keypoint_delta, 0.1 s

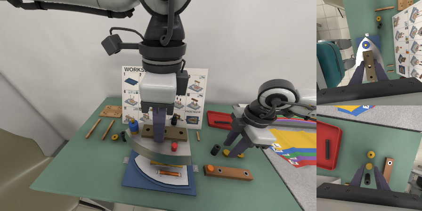R 286 400 218, 0 100 0, -11 0 -99, 38. L 4 227 176, -1 100 0, 11 1 99, 36. Base. Camera 444, 0 63 78, 100 0 0

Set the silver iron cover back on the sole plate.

R500500500500500500500500500 L514524500501500490503500510
